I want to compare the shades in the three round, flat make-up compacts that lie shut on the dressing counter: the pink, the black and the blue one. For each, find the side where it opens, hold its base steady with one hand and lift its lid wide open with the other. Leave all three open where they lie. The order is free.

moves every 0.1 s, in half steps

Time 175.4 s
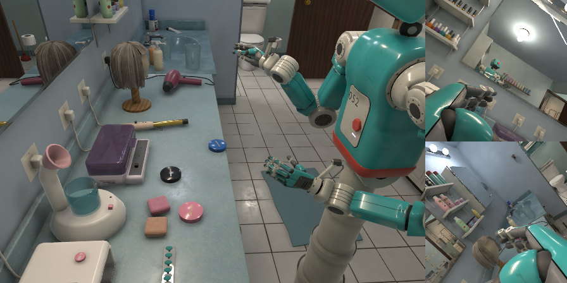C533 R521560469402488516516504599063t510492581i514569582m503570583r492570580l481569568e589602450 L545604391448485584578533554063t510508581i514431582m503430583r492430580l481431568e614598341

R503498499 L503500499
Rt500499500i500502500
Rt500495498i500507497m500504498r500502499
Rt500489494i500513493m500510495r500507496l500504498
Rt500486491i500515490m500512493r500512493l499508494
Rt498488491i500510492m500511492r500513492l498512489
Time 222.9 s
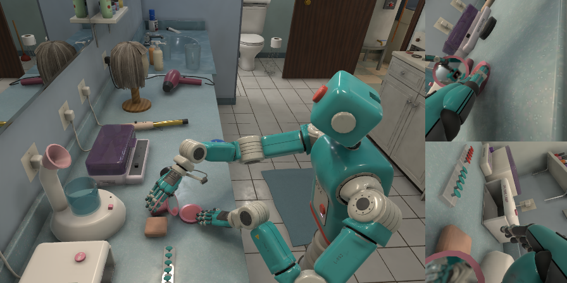C533 R470644393462592489460473413063t511482576i513579578m503580577r492579575l481577562e535629436 L510665389488599508582514445020t537431549i517405564m502398567r489405565l474419557e559652336

hold
Lm501510510
Rt497501500 Lr500501502
R506498502501498503500t496499499i501504496m500502499r500503498l500502498 Lm501511510r500501501
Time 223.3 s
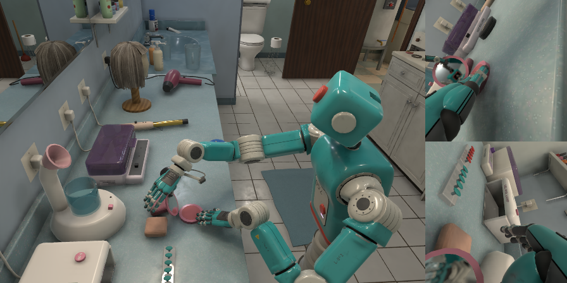C533 R470644393462592489460473412063t512482576i513579578m503580577r492580575l481577561e535628435 L510665389488599507582514445020t537431549i517405564m502398566r489405564l474419557e559652336

R523484503503500508500 Lr500502502
R542468504504502512500t496498498 L504502500r500501501
R547452511493508517500t499499499i500503497 L512492498m501511510r500500501
R542444519482512517500t501500500 L520484493500500500500m501511510
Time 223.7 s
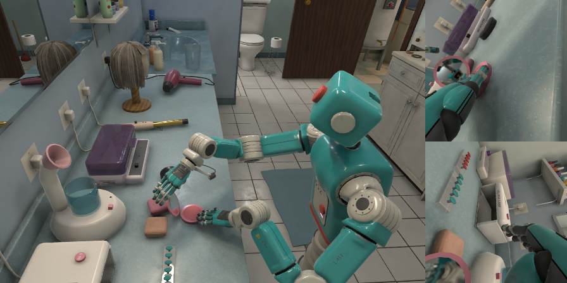C533 R476638394455589490460470413063t508480574i514581576m503581576r492582573l481578560e537632442 L510664388488599507582514445019t537431549i517405564m503400568r489405565l474419557e559651336

R532448537474514511500 L538480485504500506500m501510509r499500500
R524458553471514503500t501500500i500502498 L551484482507500509500
R512476576471510492500i500502498 L544488509505502509500m500499499r500499499
R501492593473508482500i500502498 L528490544502504505500m499493495r500499499
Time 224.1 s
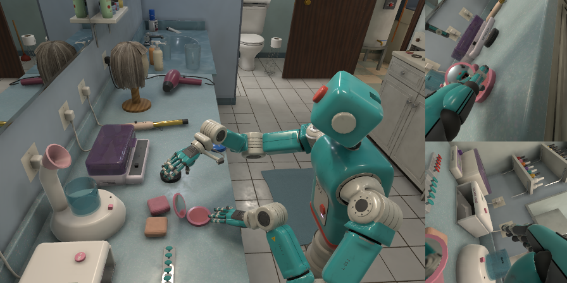C533 R480630407452585476452452426063t510480574i514581576m503582576r492582573l481578560e541636453 L519661388483598511581521445015t537431549i517405564m504408575r488404564l474419557e564652331

R494504604474506479500i500502498 L513492568m499492494
R493508603479506478500i500502498 L507494572500502500500m500495495
R492514598487508479500i500502498 L507494572500504500500
R489520595496510479500i500502498 L506494569
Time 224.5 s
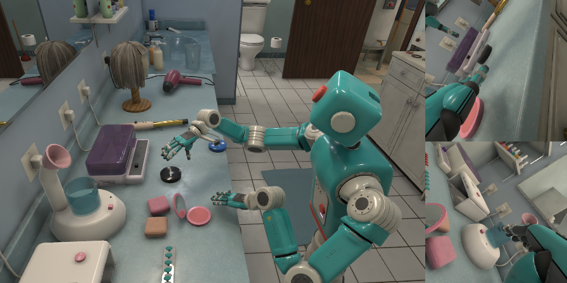C533 R479632428464587467441451436063t510480574i514581576m503582576r492582573l481578560e545636462 L521660403483598512579521443018t537431549i517405564m503402572r488404564l474419557e558655343

R485528589505514478500i500502498 L505494567500504500500m500497496
R485534580514514477500i500502498 L504494560
R488532566516512481500i500502498 L504494549
R493526549514510486500i500502498 L505496536502502501500
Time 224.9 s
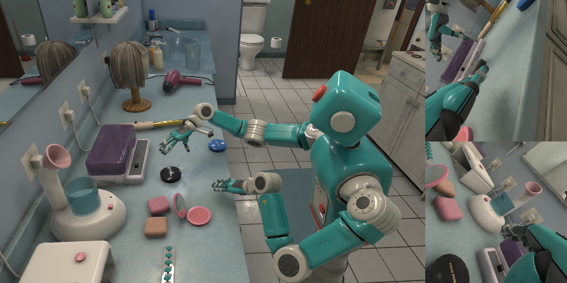C533 R476639445475594476429466438063t510480574i513581576m503582576r492582573l481578560e545632465 L521659415483598512579521442018t537431549i517405564m503401570r488404564l474419557e555655355

R498514525509506493500i501503498 L505498519
hold
R503498499 L501498498500500500500
Ri500501498
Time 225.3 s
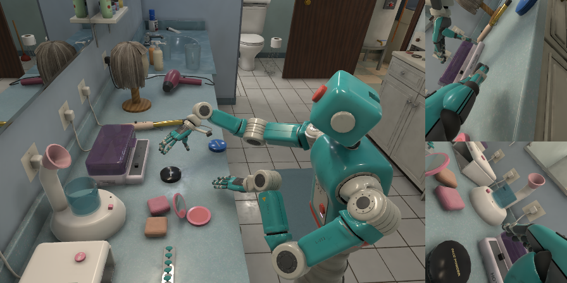C533 R475640447477595479427469439063t510480574i514582575m503582576r492582573l481578560e545631465 L521659417483598512578521441018t537431549i517405564m503401570r488404564l474419557e554654357

hold
R499510493504500495500i500501498
R491530485511500489500i500502498
R481548477516500483500i500502498
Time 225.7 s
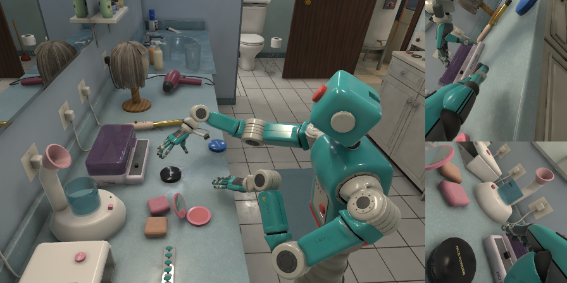C533 R473645446482597484426476438063t510480574i514581576m503582576r492582573l481578560e543630463 L521659417483598512578521441018t537431549i517405564m503401570r488404564l474419557e554654357

R478558476519500480500i500502498
R482554480516500483500i500502498
R493544486511500489500i500502498
R501536492507500494500i500502498
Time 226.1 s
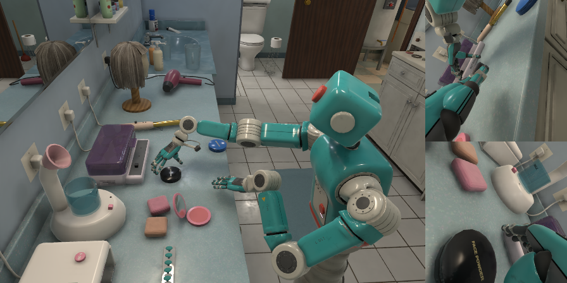C533 R469656443493600493424490436063t510480574i514581576m503582576r492582573l481578560e537624452 L521659417483598512578521441018t537431549i517405564m503401570r488404564l474419557e554654357

R509532495i500502498
R510524496i500502498
R512512498i500502498
Ri500502498
